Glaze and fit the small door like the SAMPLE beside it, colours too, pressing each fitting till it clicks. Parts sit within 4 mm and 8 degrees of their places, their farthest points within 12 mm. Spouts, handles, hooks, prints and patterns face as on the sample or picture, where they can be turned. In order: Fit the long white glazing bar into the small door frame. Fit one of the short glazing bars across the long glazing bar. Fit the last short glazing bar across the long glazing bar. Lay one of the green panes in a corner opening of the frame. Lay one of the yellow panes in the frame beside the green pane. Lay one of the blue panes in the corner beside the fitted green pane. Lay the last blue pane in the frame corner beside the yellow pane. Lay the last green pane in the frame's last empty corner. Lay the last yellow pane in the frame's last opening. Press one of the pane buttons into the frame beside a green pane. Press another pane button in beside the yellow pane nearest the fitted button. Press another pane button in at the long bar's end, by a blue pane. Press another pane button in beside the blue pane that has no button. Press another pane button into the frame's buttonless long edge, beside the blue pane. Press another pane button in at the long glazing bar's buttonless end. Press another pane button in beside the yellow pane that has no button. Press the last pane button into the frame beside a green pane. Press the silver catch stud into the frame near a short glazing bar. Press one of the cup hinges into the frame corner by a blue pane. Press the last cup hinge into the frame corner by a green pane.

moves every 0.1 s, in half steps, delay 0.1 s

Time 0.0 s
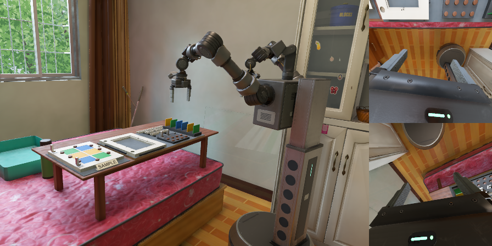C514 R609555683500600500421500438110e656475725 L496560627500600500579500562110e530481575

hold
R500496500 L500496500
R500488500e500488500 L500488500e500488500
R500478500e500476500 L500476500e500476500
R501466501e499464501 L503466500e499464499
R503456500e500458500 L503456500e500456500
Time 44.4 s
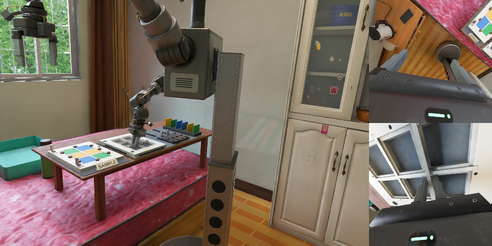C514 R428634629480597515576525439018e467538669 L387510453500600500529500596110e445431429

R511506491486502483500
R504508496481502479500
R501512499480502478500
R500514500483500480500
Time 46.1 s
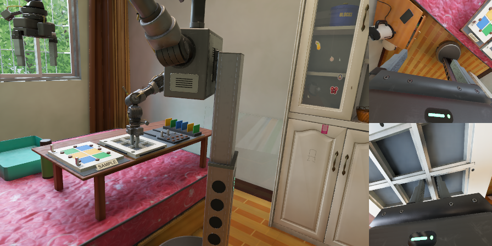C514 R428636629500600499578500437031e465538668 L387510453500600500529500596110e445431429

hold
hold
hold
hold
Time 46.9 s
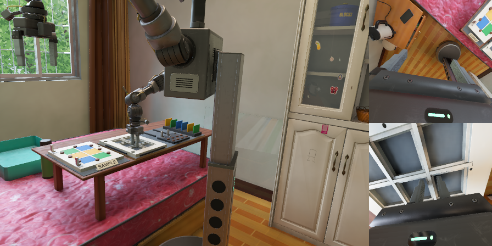C514 R429631629500600500578500437031e465534670 L387510453500600500529500596110e445431429

R507440515501506501540
R519454546504518507540
R537474580507530513540
R557484608509542520540
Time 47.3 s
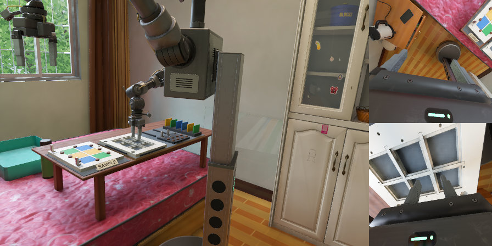C514 R432622637495600503571506429063e471529679 L387511452500600500529500596110e445431429

R568486619509546522534
R580484619507548524500e629472583
R590484612506550525500
R597484604505550527500
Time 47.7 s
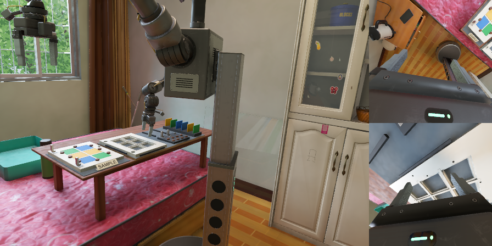C514 R447619660482598512542519411097e495525695 L387510453500600500529500596110e445431429

R604484600505548527500
R605484596503546528500
R606484592502546530500
R610484590499546530500
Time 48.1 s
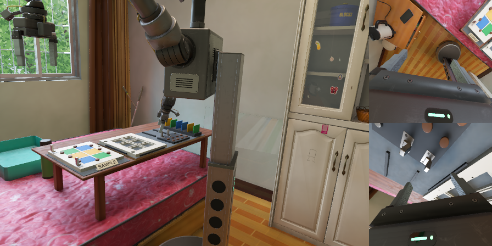C514 R468616679469592523507526404097e528516703 L387510453500600500529500596110e445431429

R612482586498544531500
R613482582498542534500
R617482577496540535500
R620482572496538535500
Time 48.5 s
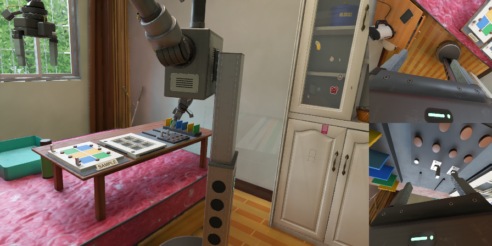C514 R491612695459585532472522406097e549502703 L387510452500600500529500596110e445431429

R626482569495536534500
R627484559495534534500
R627486550493532533500
R614492538493528530500
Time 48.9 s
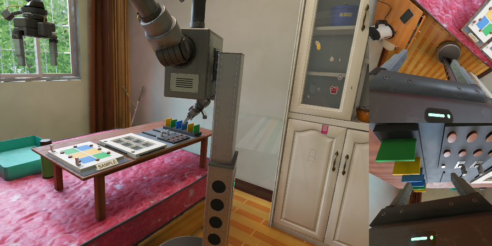C514 R516608707449576540447509416097e555497701 L387510453500600500529500596110e445431429

R592502528496522524500
R555522515499514516500
R527538507
R507530501500502503500
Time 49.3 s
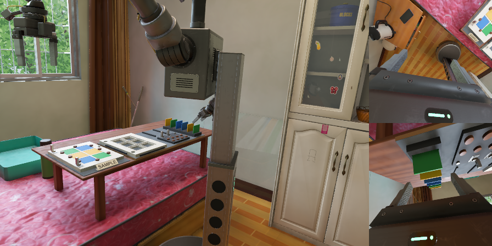C514 R529611711445571544438500422097e555506700 L387510453500600500529500596110e445431429

R500514500
hold
hold
hold
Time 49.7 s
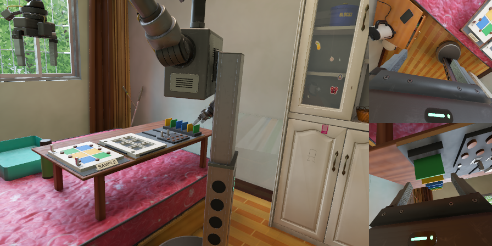C514 R529613711445571544438500422097e555508700 L387510453500600500529500596110e445431429

hold
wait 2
R500520500
R501540501
R500552500
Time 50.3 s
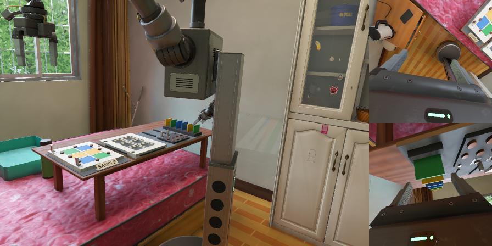C514 R529616711445571544438500422097e554512699 L387510452500600500529500596110e445431429

R500546503
R499530501
hold
hold
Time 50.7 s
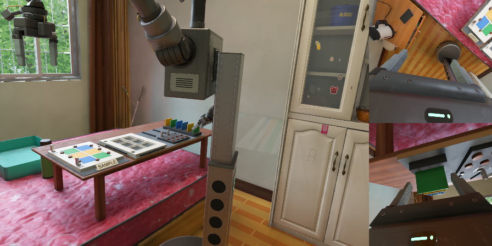C514 R529623712445571544438500422097e554518698 L387510453500600500529500596110e445431429

R501498499500500500476
hold
hold
hold
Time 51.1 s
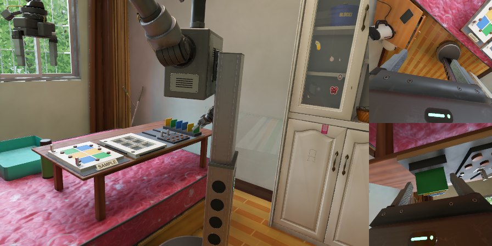C514 R529623712445571544438500422086e554518698 L387510452500600500529500596110e445431429

hold
hold
R499500501500500500496
hold
hold
R500500500
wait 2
R500478500
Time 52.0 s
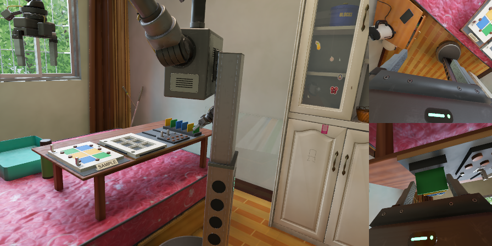C514 R529623712445571544438500422077e554518698 L387510453500600500529500596110e445431429

R500454500
R500432500
R500424500
R500420500
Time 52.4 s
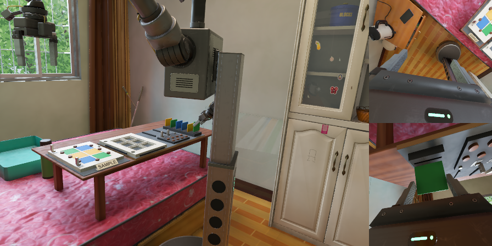C514 R529612712445571544437500422077e555507700 L387510453500600500529500596110e445431429

R494422500500498500500
R476436502506492497500
R451454505511484491500
R415482510520474483500
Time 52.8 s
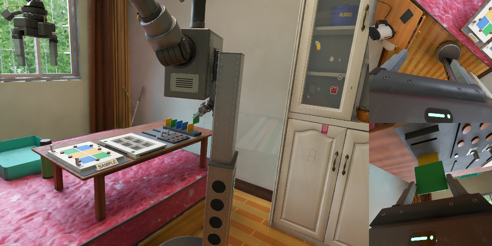C514 R525599712445571544441505419077e556493701 L387510452500600500529500596110e445431429

R384500513528464477500
R363514509532456473500
R359516505535452470500
R367518494538448467500
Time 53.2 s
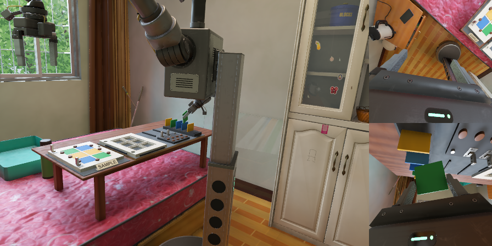C514 R500601714445571544469531410077e554493702 L387510453500600500529500596110e445431429

R374518481542444465500
R385518467543442464500
R396518458540444464500
R404520449540442464500
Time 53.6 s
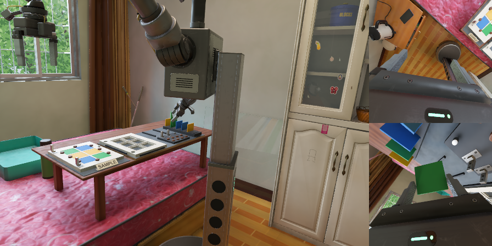C514 R477604709446572543513558420077e549503703 L387510453500600500529500596110e445431429

R413520443542442465500e449560501
R420520439542442465500
R425518436542442465500
R431522430540442464500
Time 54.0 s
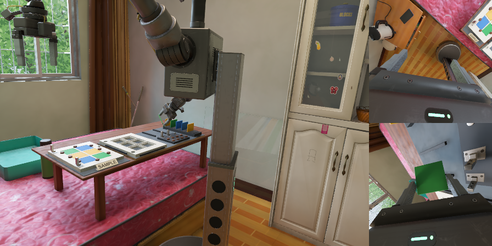C514 R461609697447573542555568452077e538515702 L387510453500600500529500596110e445431429

R435520426540442467500
R442520422540444467500
R448520416542442465500
R456520410542442465500
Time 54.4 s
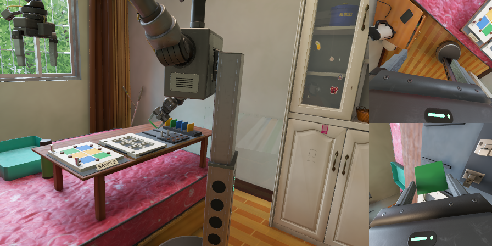C514 R448613682447574542581559498077e526527699 L387510453500600500529500596110e445431429

R467518407538442467500e423546476
R480518403536446468500
R490516404533450471500
R500516405529456475500e376518461
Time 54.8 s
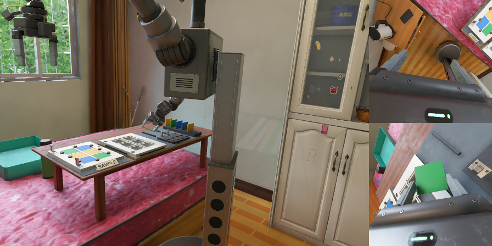C514 R444616663448575541584535541077e510535694 L387510453500600500529500596110e445431429

R507512418524464481500e352492457
R514510433520472483500e356476453
R516508440518476484500e379476453
R520510436518476484500e420498453
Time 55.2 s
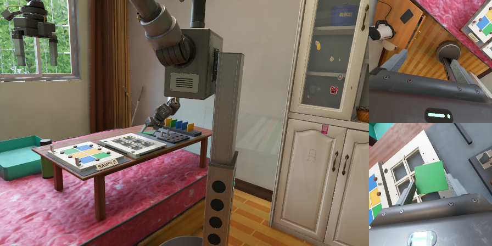C514 R445618649448575541575518563077e482532685 L387510452500600500529500596110e445431429

R524516426520472483500e453524454
R526524422520470483500e478546454
R517536442514478488500e499552466
R508542472507490493500e510542479
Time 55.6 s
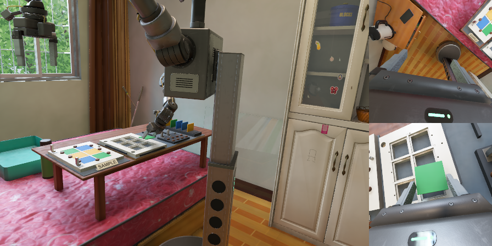C514 R449623635449575541564502577077e475539676 L387510452500600500529500596110e445431429

R503530491e508522491
Re504506499
hold
hold
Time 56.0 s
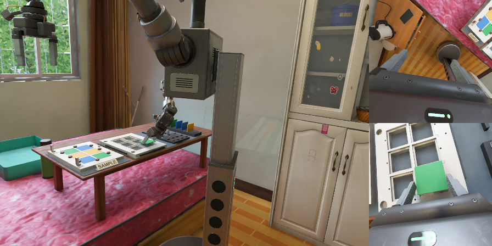C514 R449627634449576541563500578077e476542675 L387510453500600500529500596110e445431429

hold
hold
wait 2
R503508500501498501500
R506514497
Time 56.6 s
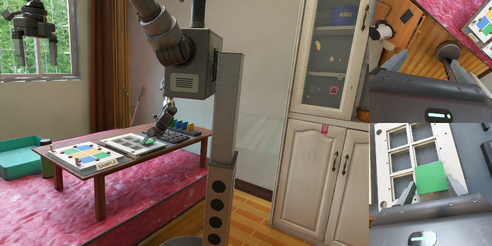C514 R450627634449576541563500578077e476541675 L387510453500600500529500596110e445431429

R504518496e496508490
R503516497e510512498
Re506506500
R500502500
